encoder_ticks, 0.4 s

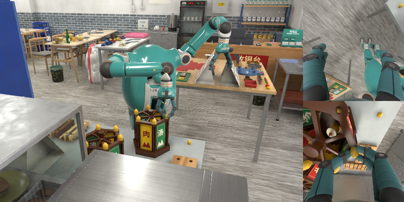R joints 97 52 -71 94 86 -91 -1, 531 -144 211, 17 -6 -98, 45 89 2, 8, tips 0 -13 144, 12 13 146, -12 12 146. L joints 6 136 21 109 -43 86 -60, 341 328 369, 0 0 -100, 0 -100 0, 126, tips 0 75 145, 12 -74 147, -12 -74 147. Torso joints 473. Base. Camera 1507 -656 756, -84 37 -39, 40 92 0
3155,2645,1242,3114,3028,1011,2038,8,0,-13,144,12,13,146,-12,12,146,2117,3598,2286,3286,1560,3025,1362,126,0,75,145,12,-74,147,-12,-74,147,473,0,0,2048

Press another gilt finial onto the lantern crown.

3157,2644,1242,3112,3029,1008,2037,0,0,18,125,12,-13,133,-12,-13,133,2116,3598,2286,3286,1560,3025,1362,126,0,75,145,12,-74,147,-12,-74,147,473,0,0,2048
